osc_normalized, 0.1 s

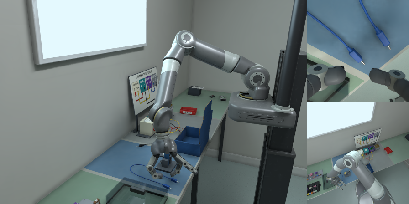R 386 398 854, -19 17 -97, -86 -51 8, 33, tips 0 -30 158, 30 125 157, 0 27 161, -30 124 158. Base. Camera 135 1336 1506, 31 -90 -30, -94 -33 2

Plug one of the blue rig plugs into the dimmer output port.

[-0.001, 0.004, -0.012, 0.014, -0.003, 0.015, 0.57, 0.000, 0.000, 0.000, 0.000, 0.000, 0.000, 0.000, 0.000, 0.000, 0.000, 0.000, 0.000, 0.000, 0.000, 0.000]
